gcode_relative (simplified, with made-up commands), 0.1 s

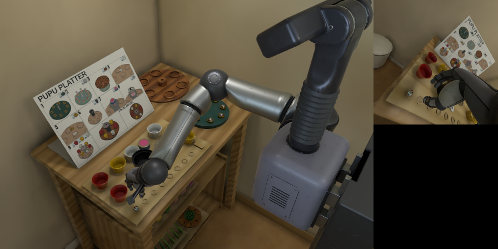R 454 141 97, 0 -1 -100, 98 -21 0, 31, tips 12 17 105, 20 60 105, 5 61 105, -9 34 55. Base. Camera -53 555 975, 44 -59 -68, -80 -60 0

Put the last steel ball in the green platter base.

G91 G1 X0.4 Y1.1 Z-9.4 A0.0 B0.0 C0.0 S30.9
